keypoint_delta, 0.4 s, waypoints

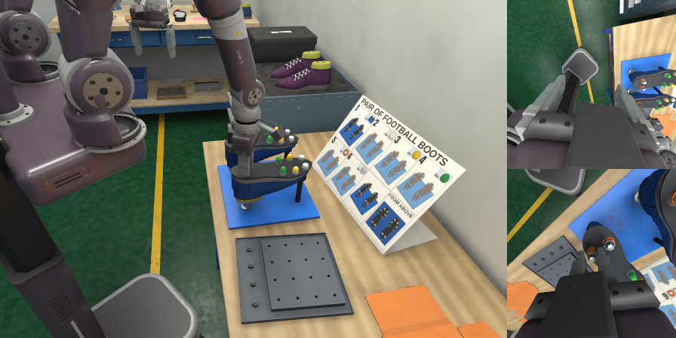R -5 541 696, 0 100 0, 26 0 96, 24. L -285 333 983, 0 100 0, 99 0 -16, 94. Base. Camera 724, 2 62 79, 100 -3 0

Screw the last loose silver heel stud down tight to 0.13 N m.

R501500500505500523492500477 L500500500500500500500500500 B500500500
